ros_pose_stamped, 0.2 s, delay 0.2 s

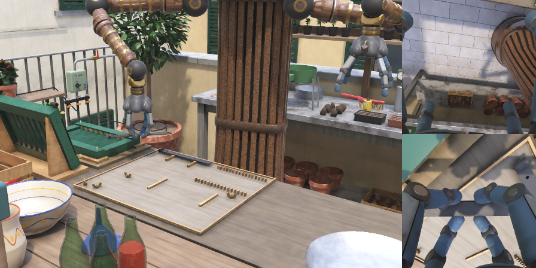R 453 -354 124, 1 0 -100, 15 99 0, 36, tips 0 -28 177, 26 -3 177, -3 27 177, -28 3 177. L 396 550 404, 0 0 -100, 63 -77 0, 195, tips 0 110 179, 110 0 179, 0 -110 179, -110 0 179. Base. Camera 2086 582 728, -89 -35 -31, -37 93 1
right_pose: {position: {x: 0.4528, y: -0.3536, z: 0.1235}, orientation: {x: 0.073, y: 0.997, z: -0.001, w: 0.003}}
right_gripper: {position: 0.0361}
right_thumb: {thumb_x: 0.0000, thumb_y: -0.0284, thumb_z: 0.1774}
right_index: {index_x: 0.0261, index_y: -0.0028, index_z: 0.1770}
right_middle: {middle_x: -0.0031, middle_y: 0.0274, middle_z: 0.1768}
right_ring: {ring_x: -0.0276, ring_y: 0.0032, ring_z: 0.1772}
left_pose: {position: {x: 0.3956, y: 0.5498, z: 0.4039}, orientation: {x: -0.942, y: -0.337, z: 0.001, w: 0.001}}
left_gripper: {position: 0.1954}
left_thumb: {thumb_x: 0.0000, thumb_y: 0.1097, thumb_z: 0.1788}
left_index: {index_x: 0.1098, index_y: 0.0000, index_z: 0.1788}
left_middle: {middle_x: 0.0000, middle_y: -0.1097, middle_z: 0.1788}
left_ring: {ring_x: -0.1098, ring_y: 0.0000, ring_z: 0.1788}
base: {forward: 0.0000, left: 0.0000, turn_left: 0.000}

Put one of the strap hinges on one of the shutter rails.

right_pose: {position: {x: 0.4621, y: -0.4505, z: 0.1194}, orientation: {x: -0.172, y: 0.985, z: -0.004, w: 0.004}}
right_gripper: {position: 0.0210}
right_thumb: {thumb_x: 0.0000, thumb_y: -0.0183, thumb_z: 0.1727}
right_index: {index_x: 0.0122, index_y: 0.0073, index_z: 0.1701}
right_middle: {middle_x: 0.0044, middle_y: 0.0143, middle_z: 0.1702}
right_ring: {ring_x: -0.0126, ring_y: -0.0072, ring_z: 0.1697}
left_pose: {position: {x: 0.3954, y: 0.5493, z: 0.4041}, orientation: {x: -0.942, y: -0.337, z: 0.001, w: 0.001}}
base: {forward: 0.0001, left: 0.0000, turn_left: 0.000}
